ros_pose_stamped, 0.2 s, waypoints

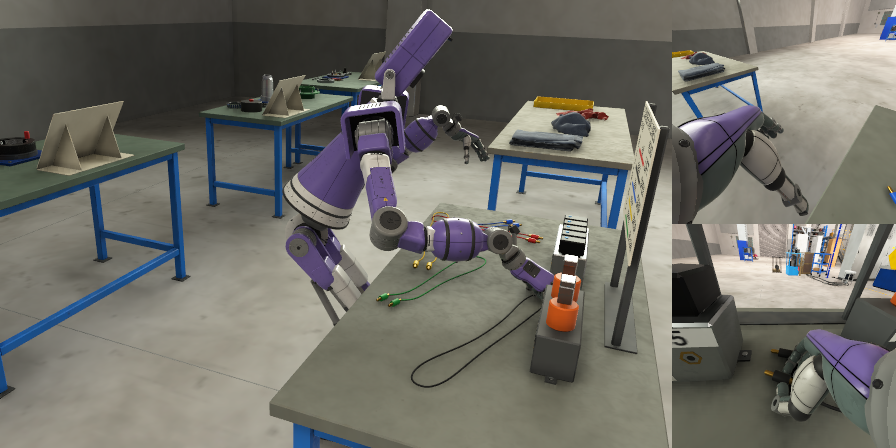R 570 -381 -4, 30 39 -87, 79 -61 0, 6, tips 18 30 106, 19 59 108, 6 43 74, -10 40 66. L 438 412 179, 36 -36 -86, -71 -70 0, 96, tips 15 12 123, 21 -106 124, 4 -106 125, -13 -107 122. Base. Camera 175 -1906 739, -11 93 -35, 99 13 3
right_pose: {position: {x: 0.5703, y: -0.3807, z: -0.0036}, orientation: {x: -0.867, y: -0.428, z: -0.227, w: 0.112}}
right_gripper: {position: 0.0060}
right_thumb: {thumb_x: 0.0180, thumb_y: 0.0299, thumb_z: 0.1061}
right_index: {index_x: 0.0187, index_y: 0.0587, index_z: 0.1079}
right_middle: {middle_x: 0.0061, middle_y: 0.0433, middle_z: 0.0743}
right_ring: {ring_x: -0.0098, ring_y: 0.0403, ring_z: 0.0661}
left_pose: {position: {x: 0.4384, y: 0.4121, z: 0.1790}, orientation: {x: 0.891, y: -0.371, z: 0.241, w: 0.100}}
left_gripper: {position: 0.0960}
left_thumb: {thumb_x: 0.0151, thumb_y: 0.0120, thumb_z: 0.1231}
left_index: {index_x: 0.0211, index_y: -0.1057, index_z: 0.1242}
left_middle: {middle_x: 0.0040, middle_y: -0.1062, middle_z: 0.1253}
left_ring: {ring_x: -0.0125, ring_y: -0.1069, ring_z: 0.1216}
base: {forward: 0.0000, left: 0.0000, turn_left: 0.000}

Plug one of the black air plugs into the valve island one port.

right_pose: {position: {x: 0.5703, y: -0.3805, z: -0.0042}, orientation: {x: -0.867, y: -0.428, z: -0.227, w: 0.112}}
right_gripper: {position: 0.0000}
right_thumb: {thumb_x: 0.0190, thumb_y: 0.0459, thumb_z: 0.0991}
right_index: {index_x: 0.0207, index_y: 0.0467, index_z: 0.0999}
right_middle: {middle_x: 0.0061, middle_y: 0.0433, middle_z: 0.0715}
right_ring: {ring_x: -0.0098, ring_y: 0.0403, ring_z: 0.0631}
base: {forward: -0.0001, left: 0.0000, turn_left: 0.000}
